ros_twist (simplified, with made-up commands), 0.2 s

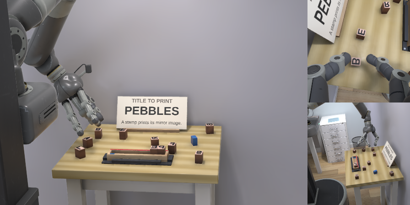R 610 -51 70, 4 -62 -78, -99 -13 4, 32, tips 0 -29 176, 30 126 155, 0 26 178, -30 126 155. Camera -920 -499 587, 95 16 -29, 16 -99 -3

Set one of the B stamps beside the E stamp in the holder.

twist: {linear: {x: 0.010, y: 0.016, z: -0.017}, angular: {x: -0.05, y: 0.00, z: -0.21}}
gripper: {position: 0.032}
thumb: {thumb_x: 0.000, thumb_y: 0.000, thumb_z: 0.000}
index: {index_x: 0.000, index_y: 0.000, index_z: 0.000}
middle: {middle_x: 0.000, middle_y: 0.000, middle_z: 0.000}
ring: {ring_x: 0.000, ring_y: 0.000, ring_z: 0.000}
